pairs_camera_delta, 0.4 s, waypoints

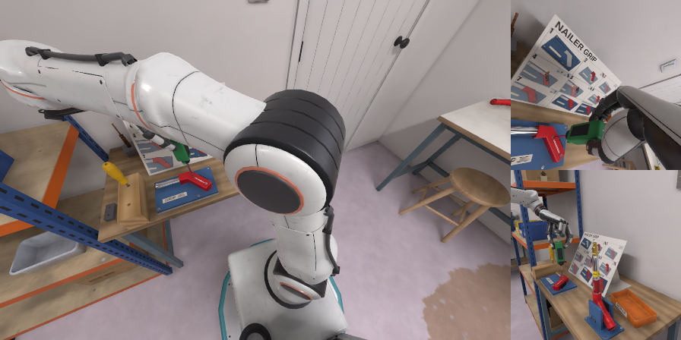R -257 -99 554, 35 60 72, 13 -79 60, 35, tips 15 37 177, 33 91 177, 10 96 177, -14 60 79, -31 59 72. Base. Camera 615, 0 -62 -78

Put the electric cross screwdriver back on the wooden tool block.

position x=+1 y=+1 z=+0 rotation rx=-0.1 ry=-3.1 rz=-4.0 grip=-15 thumb thumb_x=+21 thumb_y=+38 thumb_z=-13 index index_x=-2 index_y=-14 index_z=-4 middle middle_x=-1 middle_y=-16 middle_z=-5 ring ring_x=+0 ring_y=+0 ring_z=+0 little little_x=+1 little_y=+0 little_z=+0
